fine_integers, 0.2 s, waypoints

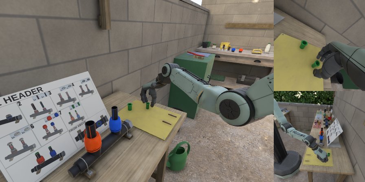R 755 -230 44, 0 0 -100, 99 -16 0, 43, tips 19 25 149, 31 87 150, 8 88 150, -13 49 80. Base. Camera 287 359 475, 63 -65 -43, -71 -70 2
75453,-23013,4380,-23947,-20323,-12,4332,1937,2517,14863,3072,8734,14987,848,8784,14980,-1333,4859,7979,0,0,0

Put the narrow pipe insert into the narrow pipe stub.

75503,-22611,3366,-23946,-20322,-12,3903,1937,2417,14863,3074,8514,14987,848,8584,14980,-1333,4759,7979,-6,0,1
